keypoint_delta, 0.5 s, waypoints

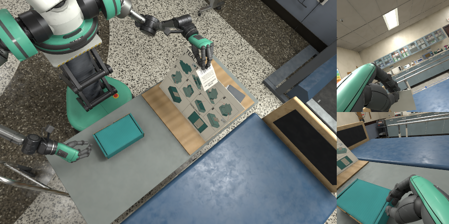R -254 1007 227, 50 71 50, 71 1 -71, 6, tips 15 36 124, 24 57 126, 6 57 125, -10 40 66, -22 39 59. L 238 750 518, 30 61 -73, -43 77 46, 0, tips 14 -40 124, 23 -49 125, 7 -53 125, -10 -43 56, -22 -42 51. Base. Camera 1141, 11 92 37, 99 -12 0

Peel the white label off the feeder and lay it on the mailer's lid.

R500500500503500497497500503i500500500m500500500r500500500l500500500 L362567409490501496489501495t501492498i498506497m499503498r500500500l501501501 B500500500
